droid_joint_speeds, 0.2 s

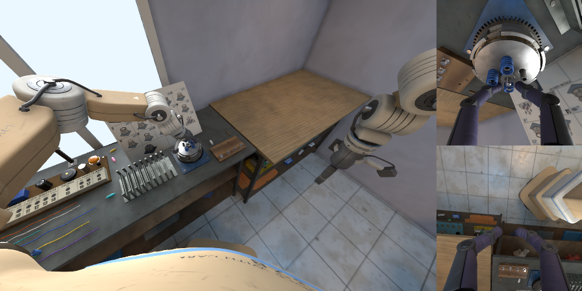R joints 109 41 -103 114 -84 12 26, 360 -281 1030, -1 0 -100, -71 71 0, 24, tips 0 -21 146, 0 20 147. L joints 89 24 -114 80 -48 -19 51, 553 220 906, 47 -2 -88, 6 100 0, 22, tips 0 18 146, 0 -20 146. Torso joints 570. Base. Head 8 49. Camera 96 10 1436, 64 9 -76, 14 -99 0

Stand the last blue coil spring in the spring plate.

[0.00, 0.00, 0.00, 0.00, 0.00, 0.00, 0.00, 0.81, 0.000, 0.000, 0.000, 0.000, 0.000, 0.000, 0.02, 0.01, 0.01, 0.01, -0.01, 0.01, 0.00, 0.81, 0.000, 0.005, 0.000, 0.000, 0.006, -0.001, 0.000, 0.000, 0.000, 0.00, 0.00, 0.00]
